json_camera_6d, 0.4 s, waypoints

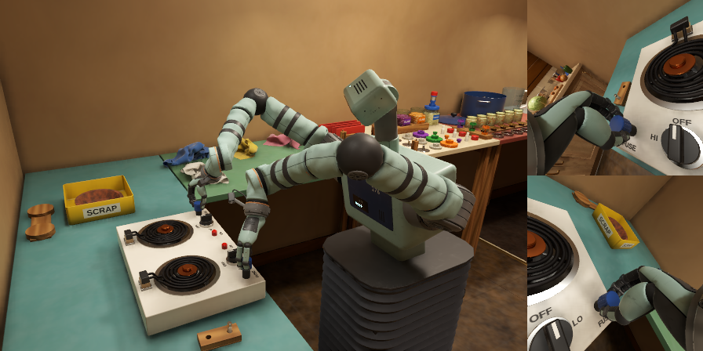R -210 94 1279, -1 93 37, -77 -24 59, 20, tips 13 22 105, 20 54 105, 6 54 105. L -42 213 971, -2 93 37, 20 -36 91, 20, tips 13 -22 104, 21 -55 104, 5 -55 104. Base. Camera 663, 1 -93 -37
{"right": {"position": [-0.210, 0.094, 1.279], "rotation": [-0.642, 0.283, -0.712, -0.767, -0.244, 0.594], "gripper": 0.020, "thumb": [0.013, 0.022, 0.105], "index": [0.020, 0.054, 0.105], "middle": [0.006, 0.054, 0.105]}, "left": {"position": [-0.042, 0.213, 0.971], "rotation": [-0.980, -0.090, 0.179, 0.200, -0.356, 0.913], "gripper": 0.020, "thumb": [0.013, -0.022, 0.104], "index": [0.021, -0.055, 0.104], "middle": [0.005, -0.055, 0.104]}, "base": [0.000, 0.000, 0.000]}

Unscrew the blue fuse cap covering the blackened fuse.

{"right": {"position": [-0.211, 0.094, 1.279], "rotation": [-0.641, 0.284, -0.713, -0.767, -0.243, 0.593], "gripper": 0.004, "thumb": [0.014, 0.055, 0.090], "index": [0.017, 0.038, 0.099], "middle": [0.005, 0.038, 0.098]}, "left": {"position": [-0.042, 0.222, 0.973], "rotation": [-0.980, -0.086, 0.180, 0.199, -0.363, 0.910], "gripper": 0.005, "thumb": [0.016, -0.046, 0.095], "index": [0.019, -0.044, 0.101], "middle": [0.005, -0.044, 0.100]}, "base": [0.000, 0.000, 0.000]}
